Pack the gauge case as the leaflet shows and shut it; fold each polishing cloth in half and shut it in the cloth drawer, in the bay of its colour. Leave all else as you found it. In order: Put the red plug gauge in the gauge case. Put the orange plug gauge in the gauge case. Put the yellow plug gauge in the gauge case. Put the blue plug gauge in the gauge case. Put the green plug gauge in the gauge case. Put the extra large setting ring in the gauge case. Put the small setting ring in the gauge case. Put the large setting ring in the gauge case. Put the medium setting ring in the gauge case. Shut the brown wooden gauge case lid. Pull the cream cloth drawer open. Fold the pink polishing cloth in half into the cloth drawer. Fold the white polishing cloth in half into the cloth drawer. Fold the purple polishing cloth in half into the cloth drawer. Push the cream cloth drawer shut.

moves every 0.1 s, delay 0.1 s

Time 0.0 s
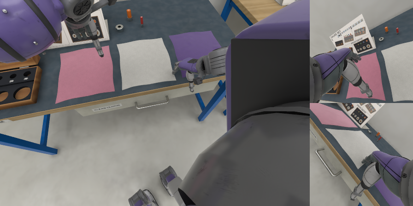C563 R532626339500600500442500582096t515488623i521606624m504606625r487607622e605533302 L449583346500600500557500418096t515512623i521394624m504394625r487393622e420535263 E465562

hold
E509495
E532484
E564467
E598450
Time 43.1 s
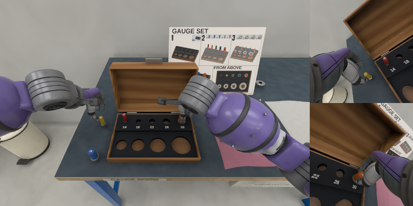C546 R527604330501600499520500598015t515527625i521559625m503555626r488552622e585579271 L451598327500600500500500400034t515478624i522429626m503429625r488428622e388546259 E500546

R500503500
R500503500
R500504500
R500499500
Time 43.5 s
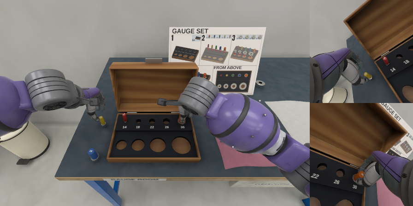C546 R527604330501600500521500598015t515527625i521559625m503555626r488552622e586579271 L451598327500600500500500400034t515478624i522429626m503429625r488428622e388546259 E500546

hold
R500500500
hold
hold
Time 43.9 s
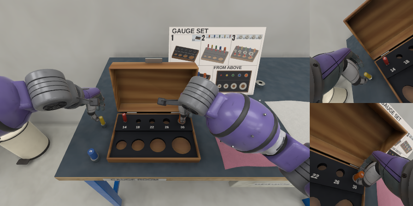C546 R527604330501600499520501598015t515526625i521559625m503555626r488552622e585579271 L451598327500600500500500400034t515478624i522429626m503429625r488428622e388546259 E500546

hold
Rt501514496i499491497m501496498
Rt500503499i500498499m500499499
Rt500499500i500501500m500501500r500501500
Rt500499500i500501500m500501500r500502500
Rt500498500i500501500m500502500r500503500
Rt500498500i500502500m500502500r500503500
Rt500495500i500507500m500509500r500508500
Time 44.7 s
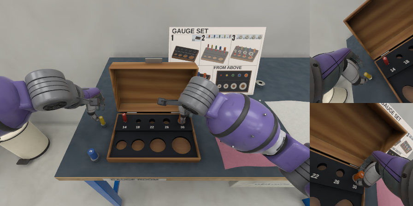C546 R527604330501600499520500598020t515524625i521561626m503557626r488553622e585579271 L451598327500600500500500400034t515478624i522429626m503429625r488428622e388546259 E500546

Rt500492500i500513500m500515499r500517500
Rt500494500m500514500r500514500
Rt500499500m500509500r500510500
Rr500507500
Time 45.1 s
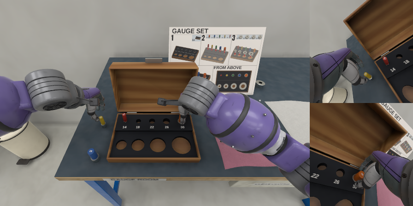C546 R527604330501600499520500598039t515517625i521573626m503571625r488568622e585579271 L451598327500600500500500400034t515478624i522429626m503429625r488428622e388546259 E500546

Rm501501500
hold
hold
hold
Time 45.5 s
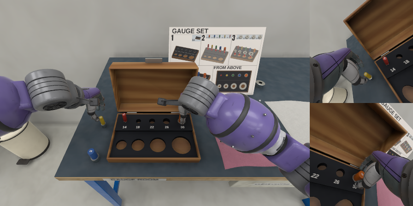C546 R527604330501600499520500598041t515519625i521575625m504574626r488575622e585579271 L451598327500600500500500400034t515478624i522429626m503429625r488428622e388546259 E500546

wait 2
R501496500
R500491500 L500502500
R499483500 L500504500
R500476499 L500505500
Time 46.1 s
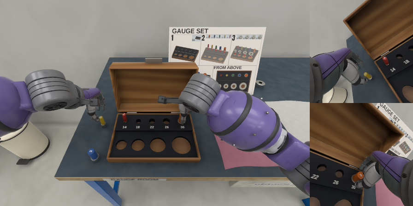C546 R527601330501600499521500598041t515519625i521575625m504574626r488575622e585579272 L451598327500600500500500400034t515478624i522429626m503429625r488428622e388546259 E500546

R504473498500499500500 L500505500
R509476496500497500500 L501506501
R518482493499493500500 L501507501
R526488491499489500500 L500507500
